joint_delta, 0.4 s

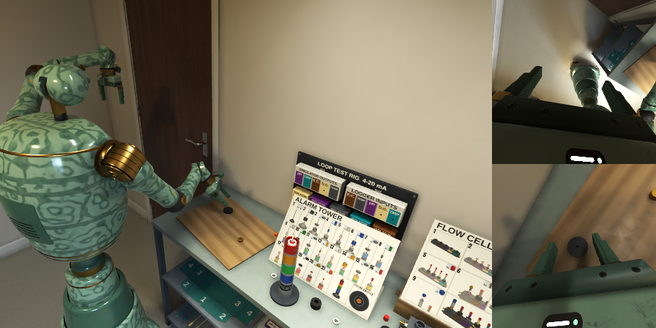R joints 35 7 -19 65 9 -109 -60, 554 -343 82, 20 -64 -74, -95 -31 1, 64. L joints 130 37 -111 71 160 -126 76, 518 287 507, 0 0 -100, 0 -100 0, 110. Torso joints 420. Base. Camera -561 -900 943, 82 34 -46, 40 -91 4

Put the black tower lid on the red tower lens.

R506507485458493545503500 L500500500500500500500500 B500500500
